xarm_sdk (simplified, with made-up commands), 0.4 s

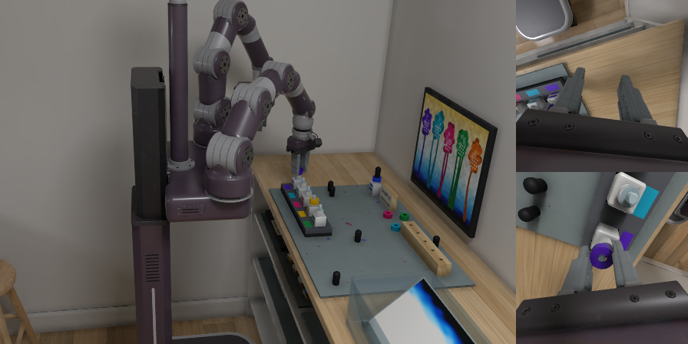R 364 212 101, 1 2 -100, -85 -53 -1, 30. L 255 387 205, 0 0 -100, 45 89 0, 46. Base. Camera -152 -1610 898, 18 90 -40, 98 -18 4
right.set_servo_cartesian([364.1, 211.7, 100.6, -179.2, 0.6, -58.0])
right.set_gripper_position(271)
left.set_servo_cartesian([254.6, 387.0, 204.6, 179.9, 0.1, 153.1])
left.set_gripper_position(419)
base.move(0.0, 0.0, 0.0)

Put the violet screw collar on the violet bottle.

right.set_servo_cartesian([363.9, 209.1, 89.4, -180.0, 0.1, -112.5])
right.set_gripper_position(0)
left.set_servo_cartesian([256.1, 387.3, 204.3, 179.9, 0.0, 153.1])
base.move(0.1, 0.0, 0.0)
